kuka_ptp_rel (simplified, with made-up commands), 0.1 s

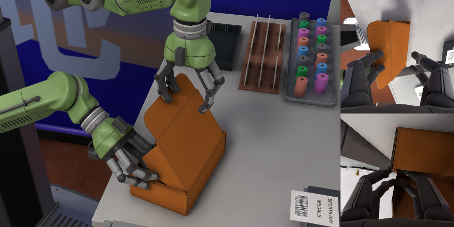R joints -36 -35 25 115 118 74 107, 467 -103 75, 85 -12 -52, 5 99 -16, 3, tips 18 -13 145, 18 6 145, -18 2 144, -18 -10 145. L joints -25 4 93 20 70 -160 -87, 502 6 217, 1 0 -100, 100 -4 1, 60, tips 18 38 146, 18 -38 147, -18 -37 147, -18 38 147. Torso joints 684. Base. Camera 795 -706 805, -33 70 -63, 91 42 -1

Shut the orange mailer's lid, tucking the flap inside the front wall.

R: GRIP(0.4)
L: PTP_REL {A1 -0.23, A2 -1.87, A3 -0.43, A4 2.02, A5 -0.78, A6 0.86, A7 -0.55}
L: GRIP(60.4)
